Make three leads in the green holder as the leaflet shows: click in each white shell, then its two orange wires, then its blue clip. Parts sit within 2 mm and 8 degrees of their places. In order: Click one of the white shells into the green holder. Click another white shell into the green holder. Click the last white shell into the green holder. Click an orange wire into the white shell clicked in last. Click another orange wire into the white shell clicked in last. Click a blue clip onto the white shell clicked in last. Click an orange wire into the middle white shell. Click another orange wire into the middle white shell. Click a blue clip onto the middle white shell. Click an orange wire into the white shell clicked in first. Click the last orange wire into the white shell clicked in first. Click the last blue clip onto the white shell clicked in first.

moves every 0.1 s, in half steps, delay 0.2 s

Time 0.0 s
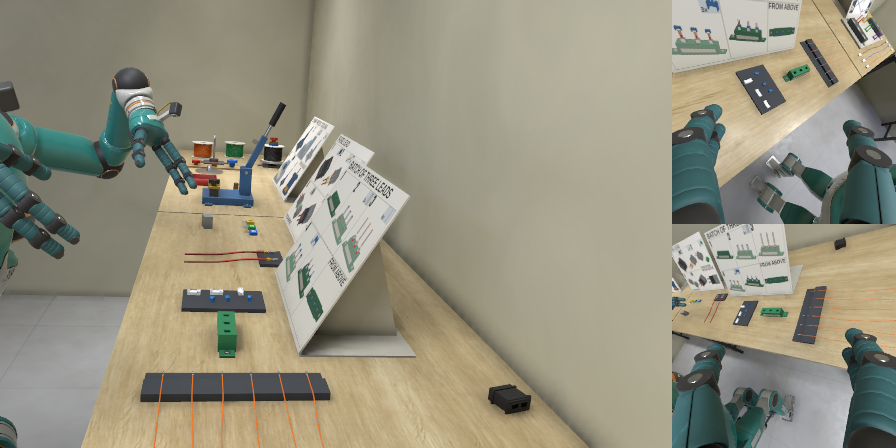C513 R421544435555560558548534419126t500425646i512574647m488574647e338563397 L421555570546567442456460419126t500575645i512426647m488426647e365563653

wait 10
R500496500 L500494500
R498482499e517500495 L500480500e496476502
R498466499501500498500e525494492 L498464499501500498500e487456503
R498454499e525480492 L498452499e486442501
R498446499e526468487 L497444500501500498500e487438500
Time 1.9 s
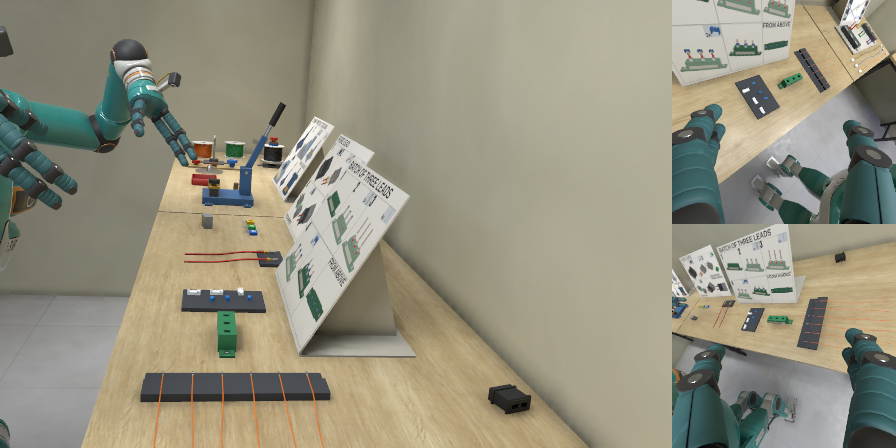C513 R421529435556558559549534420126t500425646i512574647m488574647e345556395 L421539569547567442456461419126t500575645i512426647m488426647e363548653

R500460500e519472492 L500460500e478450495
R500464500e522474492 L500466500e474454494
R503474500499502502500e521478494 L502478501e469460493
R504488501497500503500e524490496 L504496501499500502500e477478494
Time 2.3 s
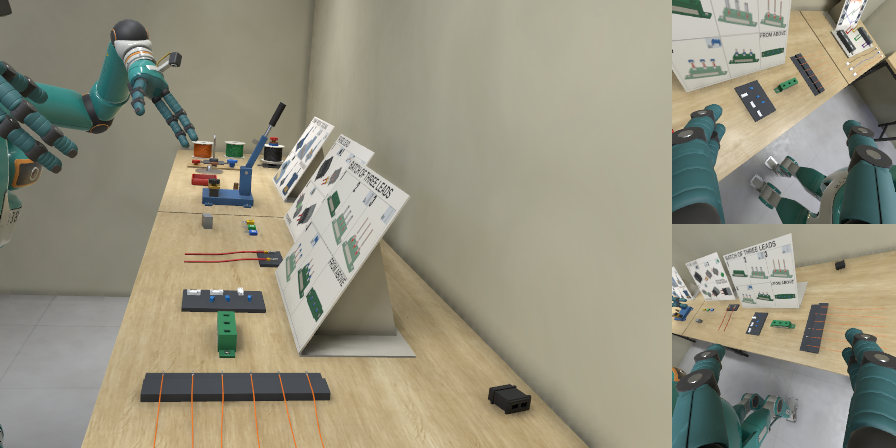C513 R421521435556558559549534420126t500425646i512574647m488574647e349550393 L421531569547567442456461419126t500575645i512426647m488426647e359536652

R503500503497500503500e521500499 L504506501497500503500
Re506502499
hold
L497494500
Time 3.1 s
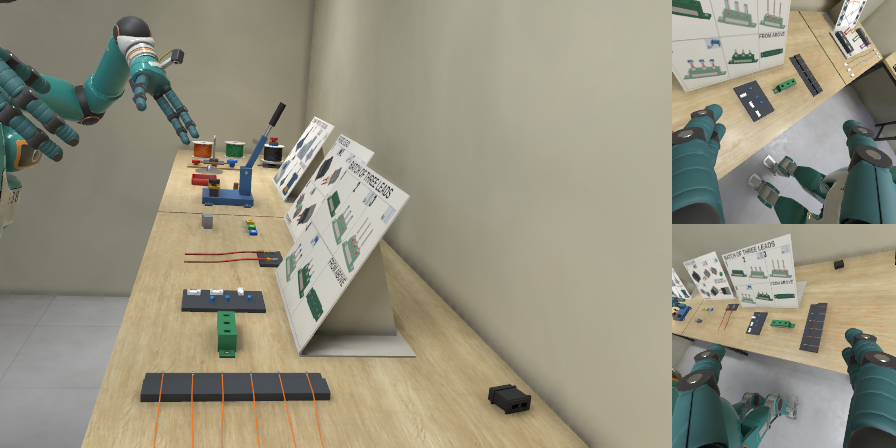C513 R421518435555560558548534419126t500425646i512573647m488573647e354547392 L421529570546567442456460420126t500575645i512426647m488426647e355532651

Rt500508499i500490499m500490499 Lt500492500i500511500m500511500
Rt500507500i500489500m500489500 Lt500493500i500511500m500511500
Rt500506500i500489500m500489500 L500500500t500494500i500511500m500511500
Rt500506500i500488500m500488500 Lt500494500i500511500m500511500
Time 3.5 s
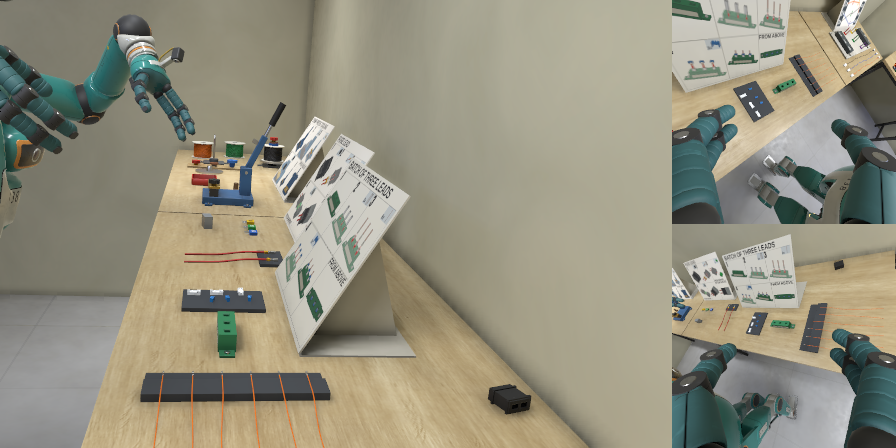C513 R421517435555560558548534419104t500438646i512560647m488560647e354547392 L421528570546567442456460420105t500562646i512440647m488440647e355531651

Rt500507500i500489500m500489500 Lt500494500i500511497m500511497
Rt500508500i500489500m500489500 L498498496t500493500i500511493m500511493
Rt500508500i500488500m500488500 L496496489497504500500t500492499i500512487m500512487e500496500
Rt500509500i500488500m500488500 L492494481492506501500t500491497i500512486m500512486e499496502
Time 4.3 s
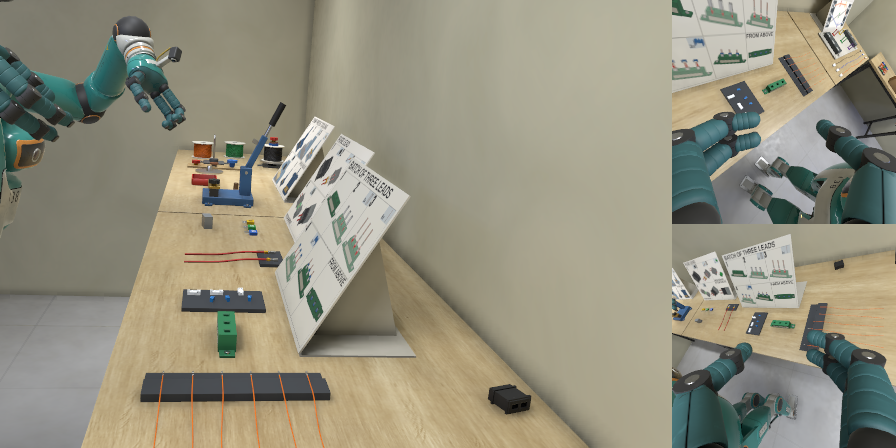C513 R421518435555560558548534419060t500456646i512533647m488533647e354547392 L420527565543564436453455424058t500544643i512469632m488469632e355531651

Rt500512500i500494500m500494500 L476470447469516503500t500491493i500511500m500511500e500500503
Rt500513500i500494500m500494500 L474460446463516504500t500493497i500505500m500505500e502498501
Rt500513500 L474452446459514506500t500494499i500504500m500504500e500498500
Rt500502499i500497499m500497499 L475444449455512508500t500495500e500496500
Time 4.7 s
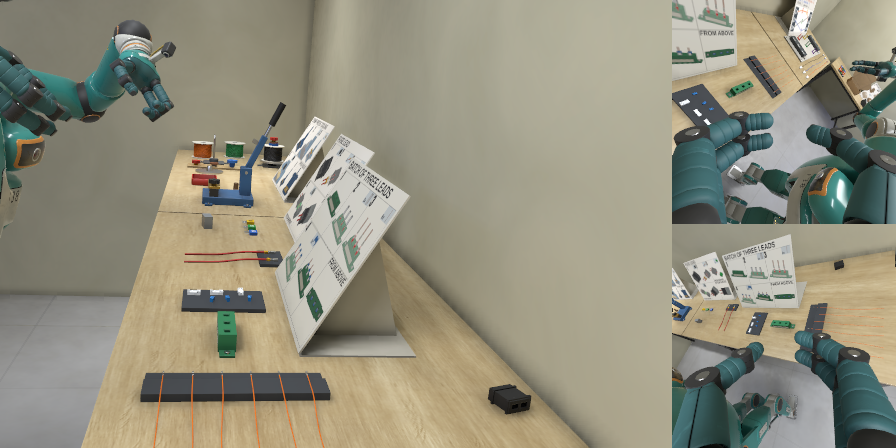C513 R421517435555560558548534419032t500471646i512519647m488519647e354547392 L414520553532548418446439443029t500530630i512483631m488483631e355530651

Rt500504498i500494498m500494498 L480438455452510512500t500492500i500502500m500502500e500496500
Rt500502499i500499499m500499499 L488434464449506515500e500498500
Rt500507499i500497499m500497499 L497428475445500517500t500494500e500498500
Rt500508498i500496499m500496499 L510430485444494522500t500495500e500498500
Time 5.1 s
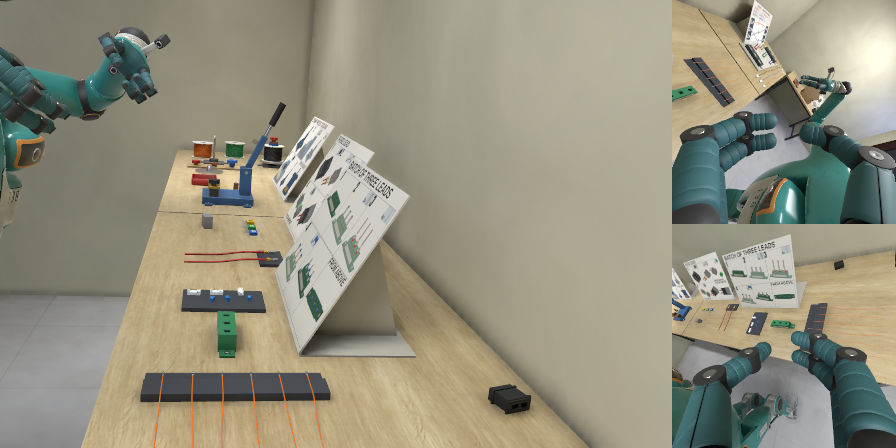C513 R421517435555560558548534419019t500478645i512515646m488515646e354547392 L410507542523519405447420471020t500522630i512486631m488486631e356529651

Rt500508498i500495499m500495499 L525434497446488526500t500495500e502496501
Rt500500501i500503501m500503501 L539442509448482530500t500499499i500502499m500502499e502494501
L556460520451474535500t500498500i500501500m500501500e500498500
L569478530456468539500t500499500
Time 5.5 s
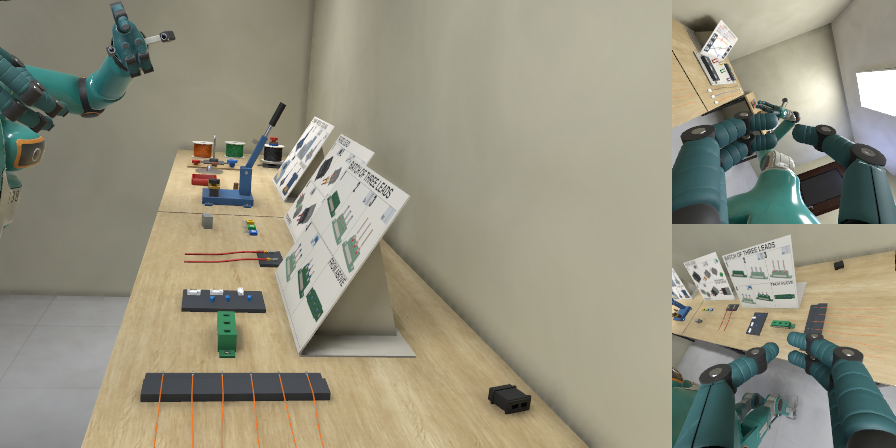C513 R421517435555560558548534419007t500487643i512511645m488511645e354547392 L413491539528484405463407505013t500516630i512486631m488486631e356527651

Rt500498501 L577498539460464543500i500499500m500499500e500494500
L583526550468460546500e500494503
L582552554477458551500e500492503
L576576559483456556500e499492502
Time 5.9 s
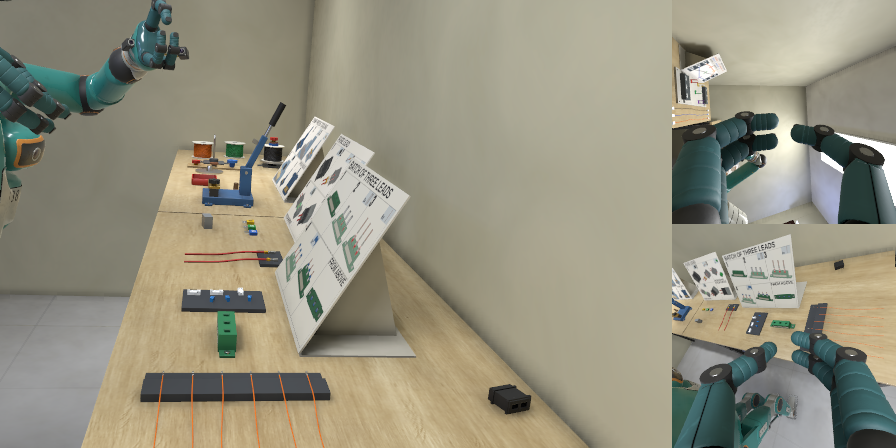C513 R421517435555560558548534419015t500483645i512516646m488516646e354547392 L429488547557469424488405529012t500515630i512487630m488487630e356526651

L565594560490454556500e499490502
L549614563497454557500e500490500
L531626564505458558500e500490503
L511632566511460560500e502488501
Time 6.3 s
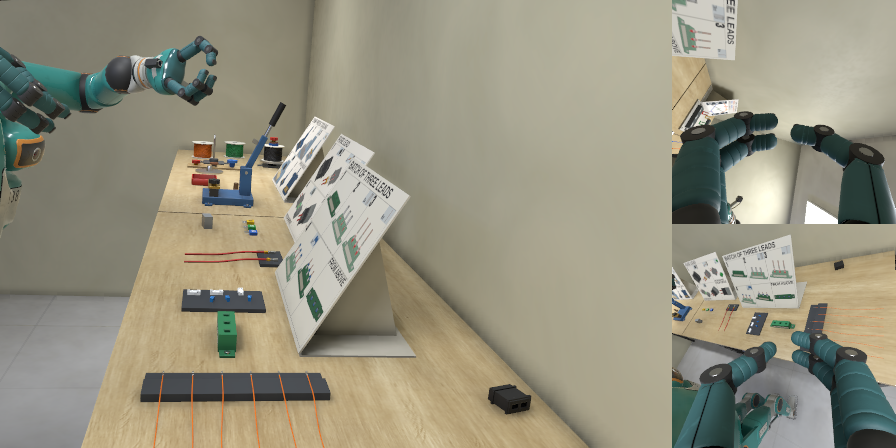C513 R421517435555560558548534419016t500483645i512516646m488516646e354547392 L445506561586492450514410540012t500515630i512486630m488486630e356525651

L491630562513464560500e502490501
L472626560517468558500e501490498
L459618557520472558500e503490500
L448604555521476553500e503490500
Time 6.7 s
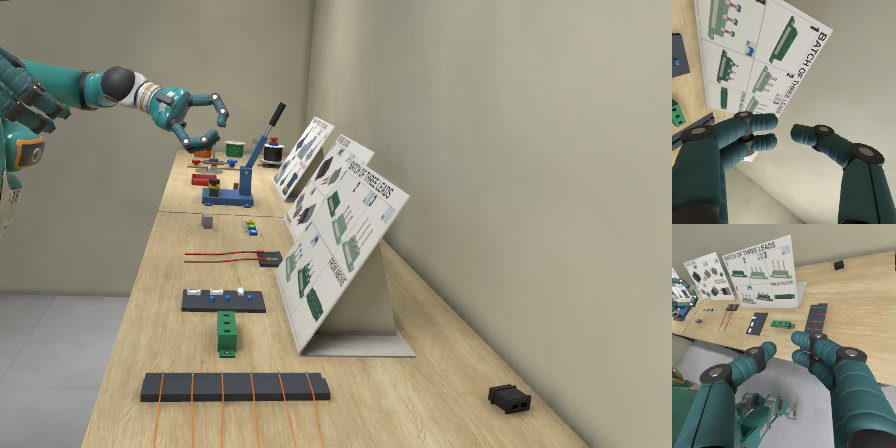C513 R421517435555560558548534419016t500483645i512516646m488516646e354547392 L446536575591534477541419542012t500515630i512486630m488486630e355523652

L440592552522478549500e503492500
L435580548522482546500e504494498
L436564541520486542500e504492498
L440552536518490538500e504496498
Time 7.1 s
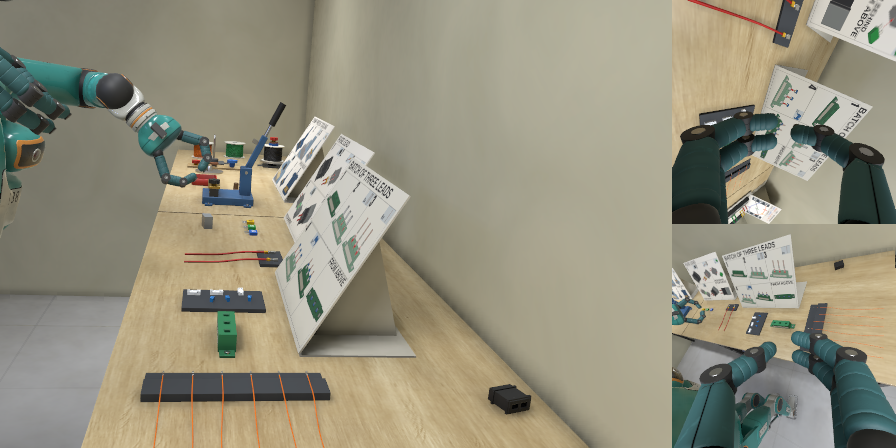C513 R421517435555560558548534419016t500483645i512516646m488516646e354547392 L434558587573568500563433539012t500515630i512486630m488486630e355522652

L448538530515492533500e501494498
L456530526513494529500e503496497
L465520521512496520500
L474516513507496513500
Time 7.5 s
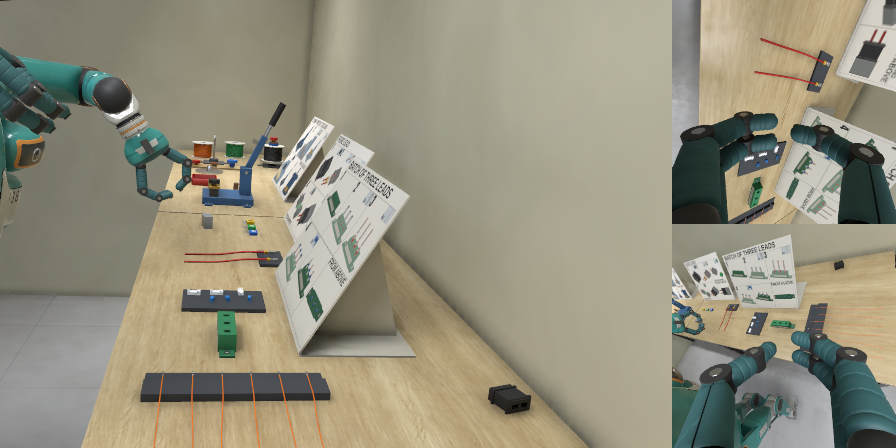C513 R421517435555560558548534419016t500483645i512516646m488516646e354547392 L421569595552584514576446537012t500515630i512486630m488486630e355521652

L485506506504498508500
hold
L500500500
hold
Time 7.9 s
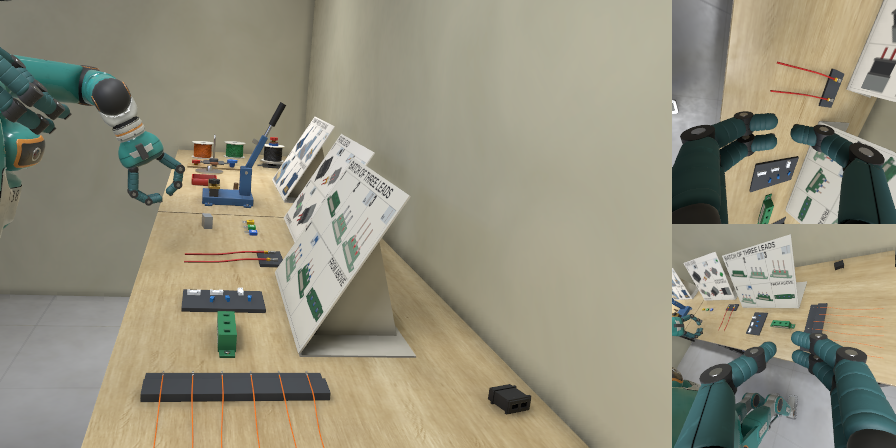C513 R421517435555560558548534419016t500483645i512516646m488516646e354547392 L416572598544588519580452536012t500515630i512486630m488486630e355520652

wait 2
R501500506503498500500
R501498514506494499500
R502498523510490500500
R503498528514488501500e506504502
R503496538519484502500e502504501
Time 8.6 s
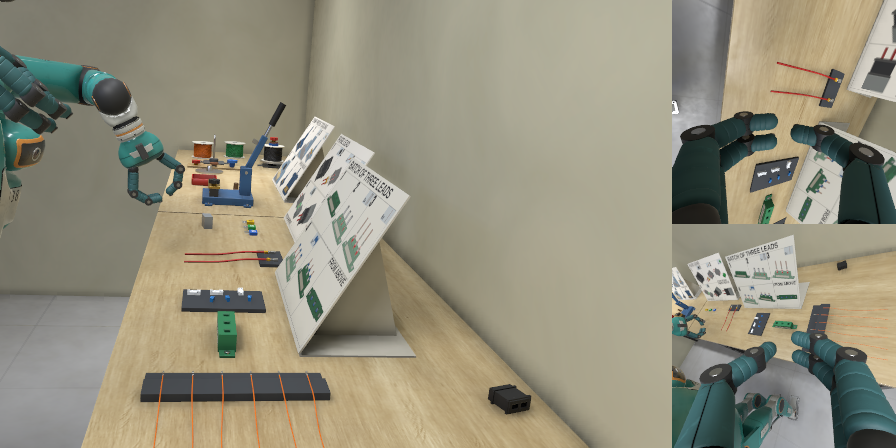C513 R421517437554559560550535421016t500483645i512516646m488516646e355547392 L416572598544588519580452535012t500515630i512486630m488486630e355520652

R502492545523480503500e504506501
R500488551527478501500e512510504
R499484556533476504500e513514506
R497478557539474506500e511518506
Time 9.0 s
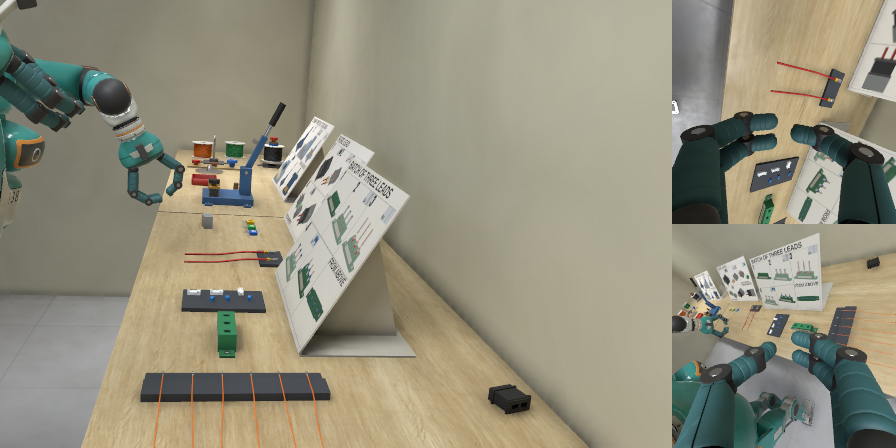C513 R422516444547552571556544430016t500483645i512516646m488516646e356548392 L416572598544588519580452535012t500515630i512486630m488486630e355521652

R497472557545474508500e512518507
R497464554548474511500e517520508
R500458551553474514500e518522509
R503452544559476519500e517522511
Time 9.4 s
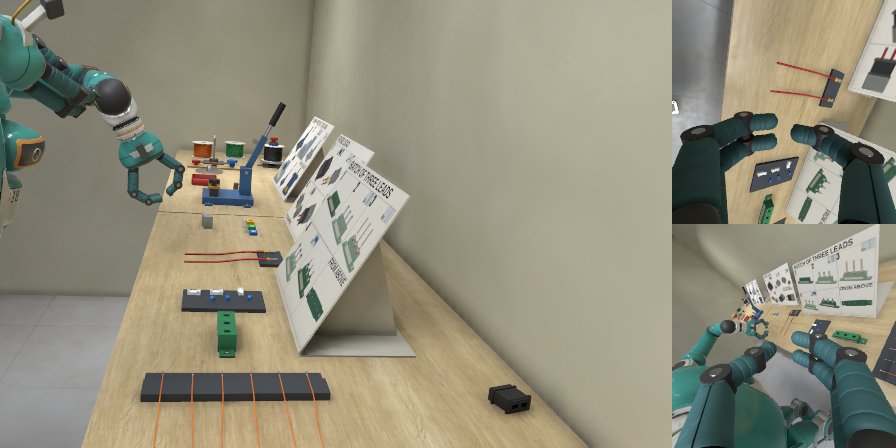C513 R421512456531532590565562456016t500483645i512516646m488516646e359551393 L416572598544588519580452535012t500515630i512486630m488486630e355520652

R511450534562478525500e516524513
R520448524564480532500e517526514
R533450514565482537500e521524515
R551460507564484544500e523526516
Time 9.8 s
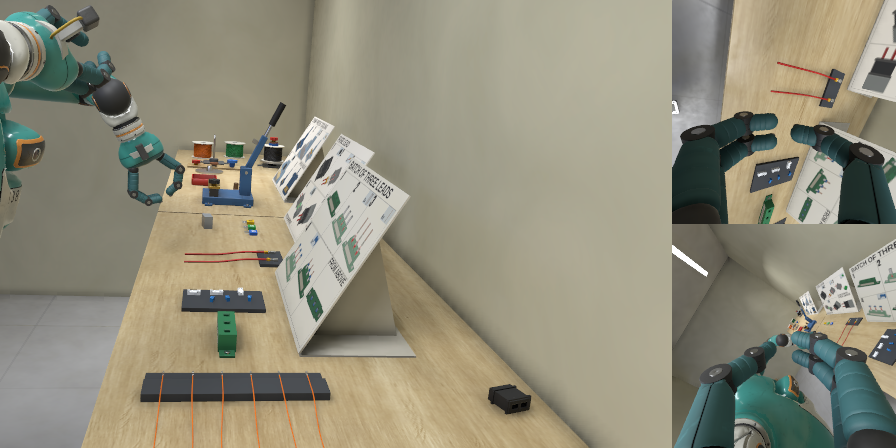C513 R421499468509489599558582503016t500483645i512516646m488516646e363556396 L416572598544588519580452535012t500515630i512486630m488486630e355521652

R567474503564486552500e520526516
R582492500562488560500e519526518
R597514504557488569500e518526519
R608540513549488576500e519526521
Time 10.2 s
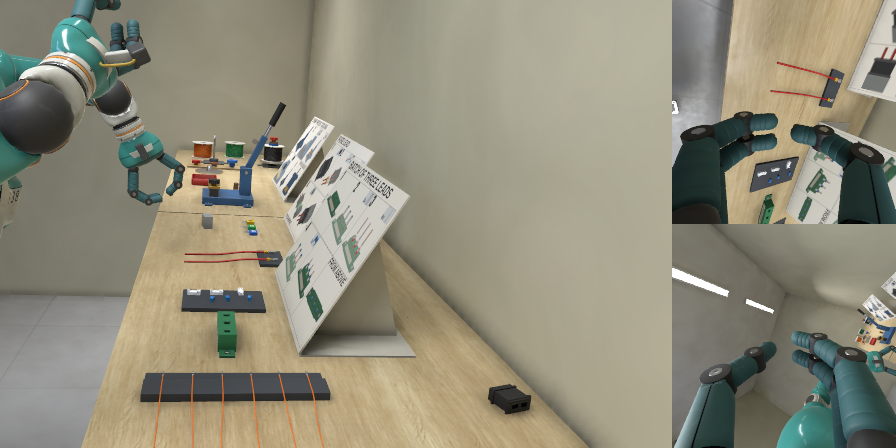C513 R432490470509447584526583550016t500483645i512516646m488516646e368561399 L416572598544588519580452535012t500515630i512486630m488486630e355520652

R613572529543486584500e519524521
R607604548534484589500e519524521
R594628571525480593500e521524522
R575648594517476593500e524522525
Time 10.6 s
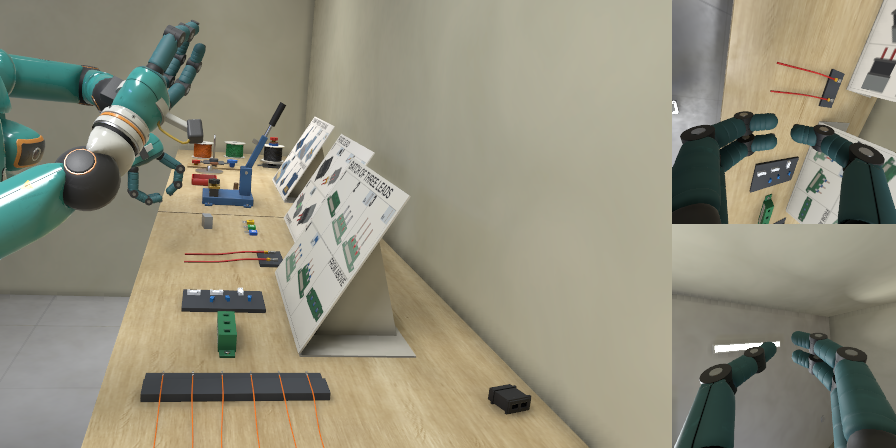C513 R455498473538432562477559578016t500483645i512516646m488516646e373566403 L416572598544588519580452535012t500515630i512486630m488486630e355520652

R551662618505472592500e531522528
R521666643493466585500e543522532
R493654661481460575500e559520538
R470618664469456554500e577512545
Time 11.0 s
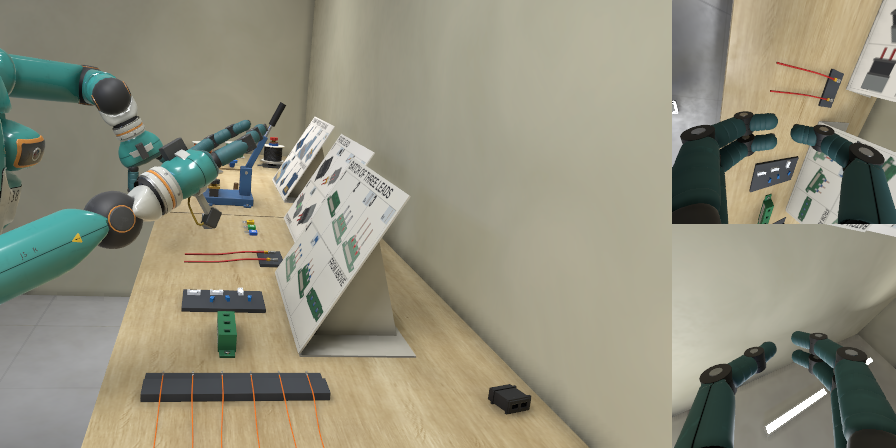C513 R472529493565460565436518575016t500483645i512516646m488516646e378572409 L416572598544588519580452535012t500515630i512486630m488486630e355520652

R459580649462454531500e587504548
R454548630460454511500e589496549
R453526609461454497500e589488549
R453514593464456491500e585480548
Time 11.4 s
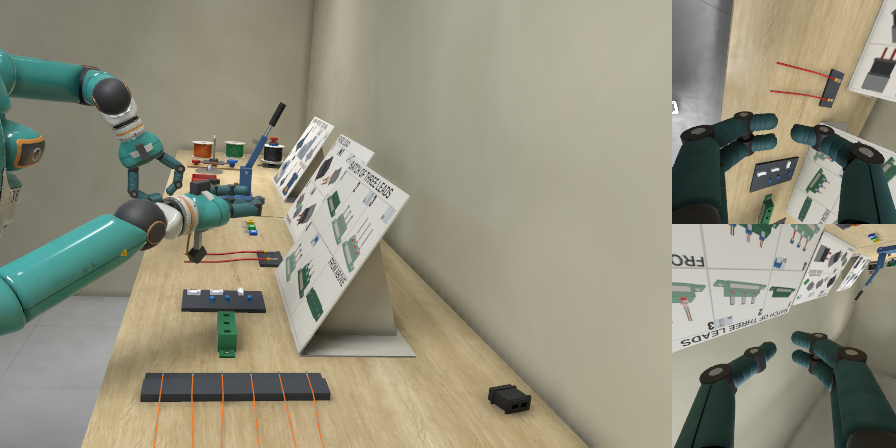C513 R465557528549500587413499549016t500483645i512516646m488516646e393576419 L416572598544588519580452535012t500515630i512486630m488486630e355520652

R450510581464456487500e582474548
R447504568467454484500e575470548
R446506557470454483500e567468547
R448502545473456483500e562466545
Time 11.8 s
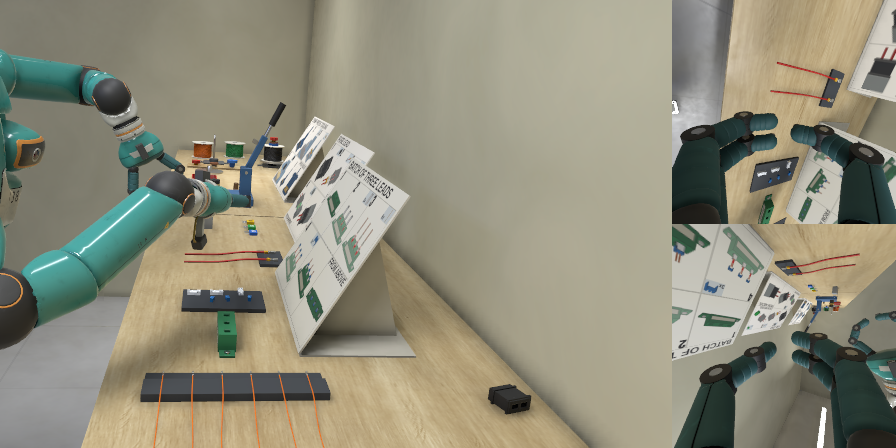C513 R453562550518524595402513515016t500483645i512516646m488516646e411573430 L416572598544588519580452535012t500515630i512486630m488486630e355520652

R450502534473458483500e556466543
R451502525475460483500
R455500518477462484500
R461500510480464484500
